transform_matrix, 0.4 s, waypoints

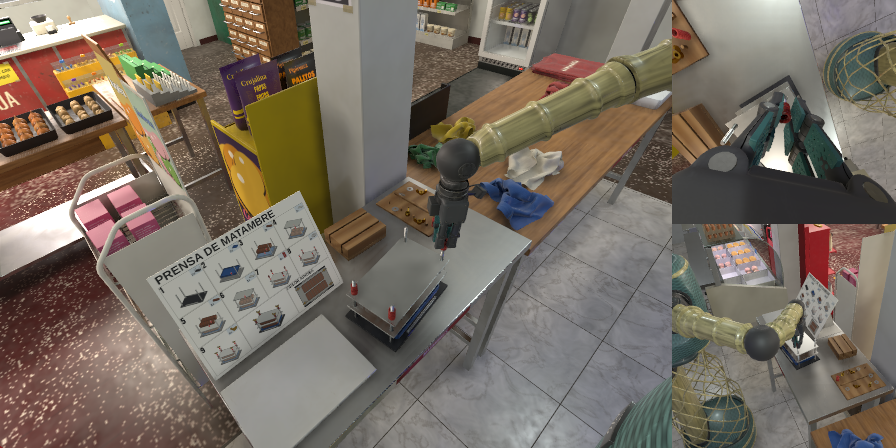R 613 -274 1054, -1 0 -100, -78 63 1, 13. Base. Camera 275 301 1722, 59 -43 -69, -65 -76 -8
matrix: -0.631 -0.776 -0.010 0.613 -0.776 0.631 0.002 -0.274 0.005 0.009 -1.000 1.054; gripper: 0.013
base: 0.000 0.000 0.000

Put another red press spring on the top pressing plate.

matrix: -0.630 -0.776 -0.010 0.612 -0.776 0.630 0.002 -0.275 0.005 0.009 -1.000 1.044; gripper: 0.000
